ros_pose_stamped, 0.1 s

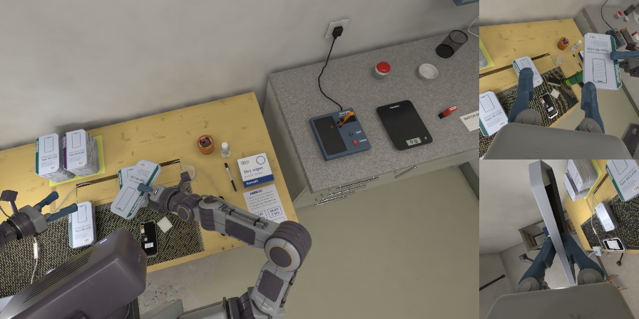R 442 11 1144, 59 74 -32, -21 -24 -95, 3. L 452 227 1177, 53 -64 -56, -65 -73 22, 72. Base. Camera 177 -220 1913, 34 -8 -94, -26 -97 -1
right_pose: {position: {x: 0.4423, y: 0.0106, z: 1.1441}, orientation: {x: -0.765, y: 0.274, z: -0.188, w: 0.552}}
right_gripper: {position: 0.0028}
left_pose: {position: {x: 0.4523, y: 0.2270, z: 1.1765}, orientation: {x: 0.842, y: -0.266, z: 0.394, w: 0.254}}
left_gripper: {position: 0.0720}
base: {forward: 0.0000, left: 0.0000, turn_left: 0.000}

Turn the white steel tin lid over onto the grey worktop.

right_pose: {position: {x: 0.4428, y: 0.0098, z: 1.1446}, orientation: {x: -0.766, y: 0.274, z: -0.188, w: 0.551}}
right_gripper: {position: 0.0000}
left_pose: {position: {x: 0.4530, y: 0.2262, z: 1.1766}, orientation: {x: 0.842, y: -0.266, z: 0.394, w: 0.254}}
base: {forward: 0.0036, left: -0.0384, turn_left: 0.000}
